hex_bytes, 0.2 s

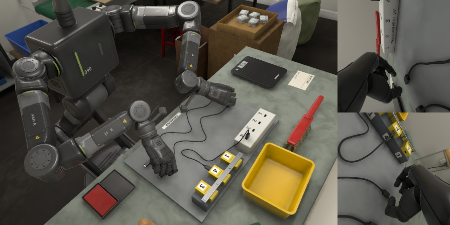R -86 754 472, -17 95 -27, 77 -4 -63, 13, tips 18 27 106, 17 67 107, 6 43 74, -10 40 66, -21 39 59. L 189 740 792, 53 64 56, -74 3 67, 15, tips 15 -26 124, 15 -68 125, 6 -43 74, -10 -40 66, -21 -39 60. Base. Camera 790, -6 71 70, 100 8 0

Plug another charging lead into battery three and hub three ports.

80C7FE812806801810DCF80080080080080080080080080080080080080080080080A801806800800800D93800800800800800800800800800800800800800800800800800800
